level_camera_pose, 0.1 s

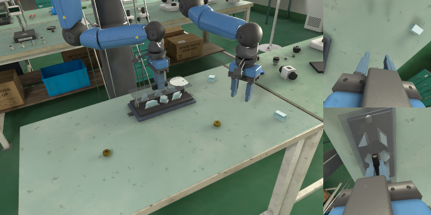R -45 496 880, 0 100 0, 43 0 -90, 15. L 256 488 751, 0 100 0, 75 0 -67, 44. Base. Camera 596, -4 57 82, 100 7 0
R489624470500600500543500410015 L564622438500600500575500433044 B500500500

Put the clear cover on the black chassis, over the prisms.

R489624470500600500543500410010 L564622438500600500574500433044
